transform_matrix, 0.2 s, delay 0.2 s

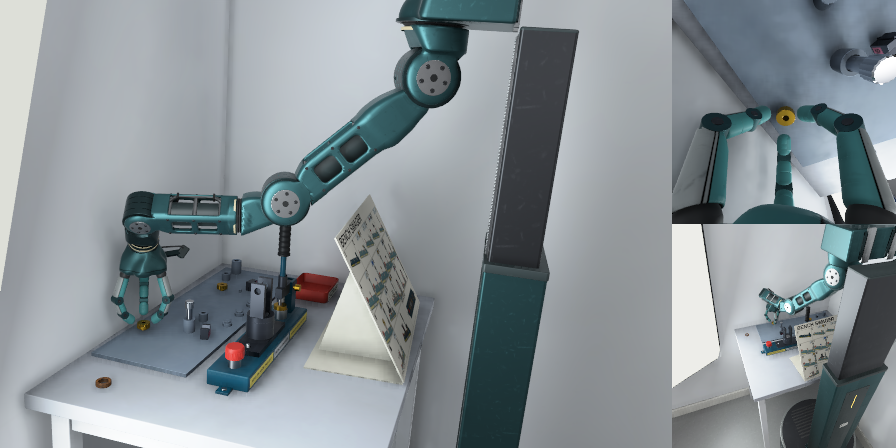R 590 116 41, 0 1 -100, -51 86 0, 37, tips 0 -27 152, 23 13 152, -23 13 152. Base. Camera -54 1152 563, 23 -94 -25, -96 -26 8
matrix: -0.863 -0.506 0.005 0.590 -0.506 0.863 0.006 0.116 -0.007 0.002 -1.000 0.041; gripper: 0.037; thumb: 0.000 -0.027 0.152; index: 0.023 0.013 0.152; middle: -0.023 0.013 0.152
base: 0.000 0.000 0.000

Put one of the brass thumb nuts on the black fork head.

matrix: -0.863 -0.506 0.003 0.589 -0.506 0.863 0.006 0.117 -0.006 0.004 -1.000 0.024; gripper: 0.038; index: 0.023 0.014 0.152; middle: -0.023 0.014 0.152
